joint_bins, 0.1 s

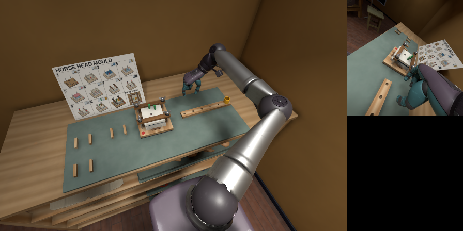R joints 60 80 89 65 -43 88 -81, 570 -157 162, -2 1 -100, 7 100 1, 29, tips 15 16 125, 15 78 126, 6 43 74, -10 40 66, -21 39 59. Torso joints 712. Base. Camera 14 127 751, 59 -20 -78, -32 -95 0

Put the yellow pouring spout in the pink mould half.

133 130 126 120 127 127 125 77 128 128 128 128 128 128 128 128 128 128 128 128 128 128 128 128 128 128 128
